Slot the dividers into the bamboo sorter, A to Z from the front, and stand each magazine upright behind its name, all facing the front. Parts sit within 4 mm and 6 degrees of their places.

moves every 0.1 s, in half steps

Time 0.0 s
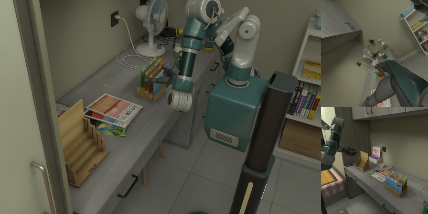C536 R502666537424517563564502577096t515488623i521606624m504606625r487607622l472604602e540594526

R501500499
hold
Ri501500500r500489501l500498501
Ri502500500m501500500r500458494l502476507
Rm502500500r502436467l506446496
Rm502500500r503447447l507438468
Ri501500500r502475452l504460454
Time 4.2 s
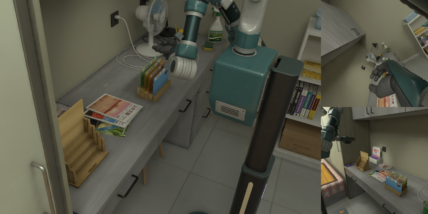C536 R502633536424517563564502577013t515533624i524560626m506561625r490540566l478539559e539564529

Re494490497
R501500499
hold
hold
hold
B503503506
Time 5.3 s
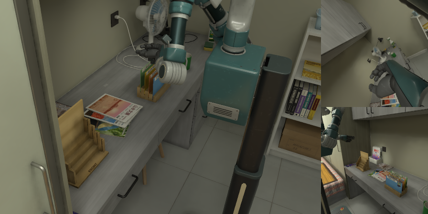C536 R484633520416517552553502585013t515533624i524560626m506561625r490540566l478539559e521563517

B519520540
B508510519
hold
hold
hold
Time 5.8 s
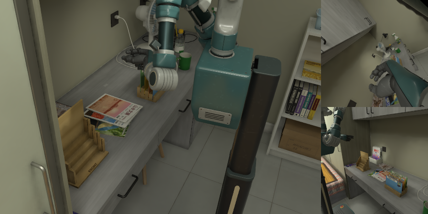C536 R477632510413517546547502588013t515533624i524560626m506561625r490540566l478539559e513562510

hold
hold
hold
hold
hold
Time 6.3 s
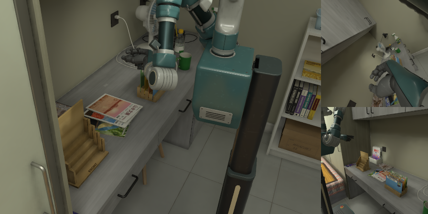C536 R476633511413517546547502588013t515533624i524560626m506561625r490540566l478539559e513563511

hold
hold
R501500499
R503504497499500499500
R506510497493502496500
R508516497487504493500
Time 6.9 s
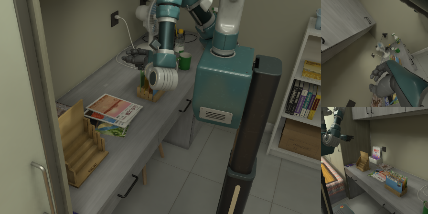C536 R476634510413519546547503588013t515533624i524560626m506561625r490540566l478539559e512563511

R511524497483508489500
R514530494479510485500
R517538491471510481500e472516540
R522544488466512478500e468522550
R530546484463516475500e465526556
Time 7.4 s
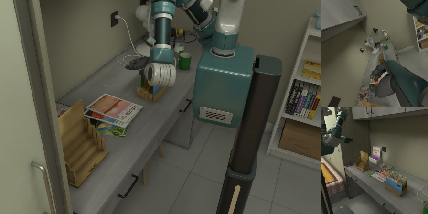C536 R480643509421541546555514582013t515533624i524560626m506561625r490540566l478539559e507566519

R534548477457518472500e465530558
R539548468453522468500e463536564
R545546463449524464500e461544571
R550538457444528460500e463552578
R553530451441532457500e464560582
